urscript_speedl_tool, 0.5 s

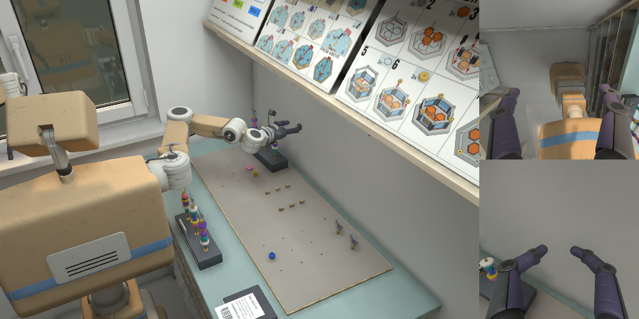R 164 741 1333, 67 16 73, 75 -9 -66, 37, tips 0 -27 145, 0 26 146. L -724 681 1124, 0 100 0, 91 0 42, 126, tips 0 75 146, 0 -74 147. Base. Camera 1001, -3 56 83, 100 5 0

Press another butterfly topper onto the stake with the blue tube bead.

speedl(in_tool([-0.060, 0.108, -0.065, -0.67, -0.23, 0.21]), a=5) # right
rq_move(180) # right
set_thumb([0.000, 0.000, 0.000]) # right
set_index([0.000, 0.000, 0.000]) # right
speedl(in_tool([0.000, 0.000, 0.000, 0.00, 0.00, 0.00]), a=5) # left
rq_move(0) # left
set_thumb([0.000, 0.000, 0.000]) # left
set_index([0.000, 0.000, 0.000]) # left
set_base([0.000, 0.000, 0.000])
